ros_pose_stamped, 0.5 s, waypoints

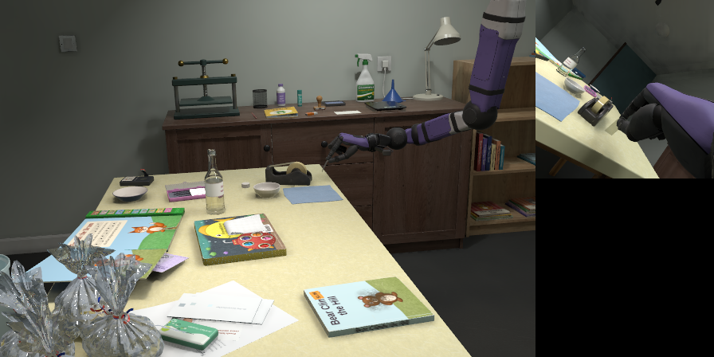R 436 -265 67, 72 -6 -69, 69 -4 73, 0, tips 17 47 121, 17 57 121, 6 37 81, -8 29 66, -17 31 59. Base. Camera 831 1517 541, -9 -95 -28, -99 11 -4
pose: {position: {x: 0.4359, y: -0.2649, z: 0.0668}, orientation: {x: 0.671, y: 0.626, z: 0.267, w: 0.293}}
gripper: {position: 0.0000}
thumb: {thumb_x: 0.0168, thumb_y: 0.0467, thumb_z: 0.1208}
index: {index_x: 0.0166, index_y: 0.0570, index_z: 0.1212}
middle: {middle_x: 0.0063, middle_y: 0.0367, middle_z: 0.0806}
ring: {ring_x: -0.0076, ring_y: 0.0293, ring_z: 0.0661}
little: {little_x: -0.0170, little_y: 0.0310, little_z: 0.0590}
base: {forward: 0.0000, left: 0.0000, turn_left: 0.000}

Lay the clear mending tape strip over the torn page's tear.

pose: {position: {x: 0.4152, y: -0.1548, z: 0.0972}, orientation: {x: 0.699, y: 0.607, z: 0.247, w: 0.288}}
gripper: {position: 0.0001}
thumb: {thumb_x: 0.0167, thumb_y: 0.0609, thumb_z: 0.1149}
index: {index_x: 0.0185, index_y: 0.0449, index_z: 0.1172}
middle: {middle_x: 0.0062, middle_y: 0.0355, middle_z: 0.0768}
ring: {ring_x: -0.0086, ring_y: 0.0293, ring_z: 0.0630}
little: {little_x: -0.0161, little_y: 0.0310, little_z: 0.0578}
base: {forward: 0.0001, left: -0.0001, turn_left: 0.000}
